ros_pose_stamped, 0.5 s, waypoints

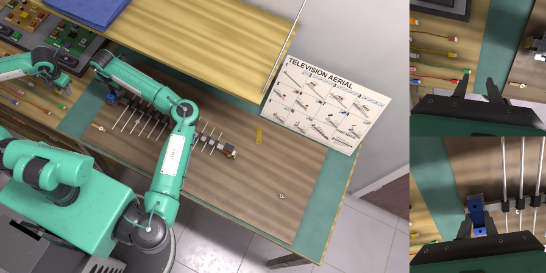R 516 213 93, -1 -1 -100, 0 -100 1, 27. L 412 383 122, 1 0 -100, 1 -100 0, 40. Base. Camera 8 -413 1343, 37 15 -92, 45 -89 4
right_pose: {position: {x: 0.5162, y: 0.2135, z: 0.0929}, orientation: {x: 1.000, y: 0.002, z: -0.003, w: 0.003}}
right_gripper: {position: 0.0266}
left_pose: {position: {x: 0.4122, y: 0.3833, z: 0.1218}, orientation: {x: 1.000, y: 0.004, z: 0.006, w: 0.002}}
left_gripper: {position: 0.0400}
base: {forward: 0.0000, left: 0.0000, turn_left: 0.000}

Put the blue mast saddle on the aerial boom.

right_pose: {position: {x: 0.5161, y: 0.2133, z: 0.0689}, orientation: {x: 1.000, y: 0.001, z: -0.003, w: 0.003}}
right_gripper: {position: 0.0167}
left_pose: {position: {x: 0.4122, y: 0.3833, z: 0.1217}, orientation: {x: 1.000, y: 0.004, z: 0.006, w: 0.002}}
base: {forward: 0.0000, left: -0.0001, turn_left: 0.000}
